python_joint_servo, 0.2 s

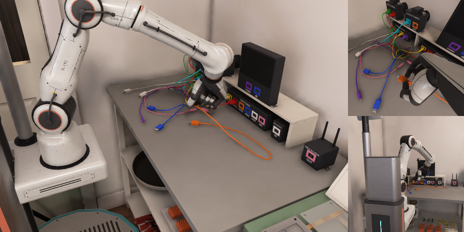R joints 21 19 100 12 79 -75, 554 -36 937, -43 28 -86, 85 46 -27, 4, tips 23 49 154, 26 85 157, 9 64 89, -14 61 80, -31 59 72. Torso joints 436. Base. Camera 55 -946 1504, 36 78 -51, 91 -42 -1
arm.servo_j([0.359, 0.324, 1.740, 0.211, 1.385, -1.300])
arm.gripper.move(0.004)
arm.move_thumb(0.023, 0.049, 0.154)
arm.move_index(0.026, 0.085, 0.157)
arm.move_middle(0.009, 0.064, 0.089)
arm.move_ring(-0.014, 0.061, 0.080)
arm.move_little(-0.031, 0.059, 0.072)
torso.move(0.436)
base.move(0.000, 0.000, 0.000)

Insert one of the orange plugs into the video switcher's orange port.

arm.servo_j([0.327, 0.249, 1.802, 0.207, 1.210, -0.986])
arm.gripper.move(0.000)
arm.move_thumb(0.029, 0.076, 0.138)
arm.move_index(0.031, 0.058, 0.138)
arm.move_ring(-0.015, 0.062, 0.079)
arm.move_little(-0.030, 0.059, 0.072)
